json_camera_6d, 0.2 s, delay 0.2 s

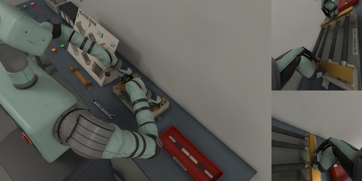R 97 87 1166, 1 64 77, 100 -2 0, 4, tips 13 27 90, 15 50 91, 5 37 53. L -47 -54 1284, 2 64 77, -100 3 0, 5, tips 19 -26 90, 15 -50 92, 6 -37 53. Base. Camera 1011, -1 -64 -77
{"right": {"position": [0.097, 0.087, 1.166], "rotation": [-0.013, -0.770, 0.638, 1.000, -0.020, -0.003], "gripper": 0.004, "thumb": [0.013, 0.027, 0.090], "index": [0.015, 0.050, 0.091], "middle": [0.005, 0.037, 0.053]}, "left": {"position": [-0.047, -0.054, 1.284], "rotation": [0.025, 0.767, -0.641, -1.000, 0.029, -0.004], "gripper": 0.005, "thumb": [0.019, -0.026, 0.090], "index": [0.015, -0.050, 0.092], "middle": [0.006, -0.037, 0.053]}, "base": [0.000, 0.000, 0.000]}

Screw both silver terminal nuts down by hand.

{"right": {"position": [0.096, 0.087, 1.168], "rotation": [-0.015, -0.768, 0.640, 1.000, -0.020, -0.001], "gripper": 0.024, "thumb": [0.014, 0.014, 0.090], "index": [0.013, 0.065, 0.091], "middle": [0.005, 0.037, 0.058]}, "left": {"position": [-0.048, -0.054, 1.286], "rotation": [0.024, 0.768, -0.640, -1.000, 0.028, -0.004], "gripper": 0.021, "thumb": [0.015, -0.016, 0.091], "index": [0.014, -0.065, 0.091], "middle": [0.006, -0.037, 0.059]}, "base": [0.000, 0.000, 0.000]}
